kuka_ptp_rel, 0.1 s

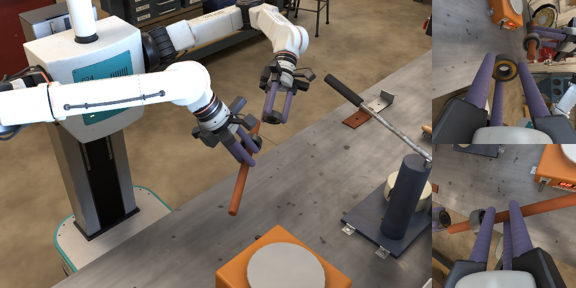R joints 122 25 76 91 90 67 -14, 670 67 199, 37 42 -83, 85 -51 12, 31. L joints -52 96 -115 117 116 54 26, 585 240 189, 45 -74 -49, 4 -53 84, 49. Torso joints 631. Camera 1206 -501 865, -59 51 -63, 66 75 -1

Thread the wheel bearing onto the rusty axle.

R: GRIP(0.0)
L: PTP_REL {A1 -0.78, A2 -1.40, A3 -0.05, A4 1.70, A5 3.40, A6 -4.57, A7 -0.43}
L: GRIP(39.1)
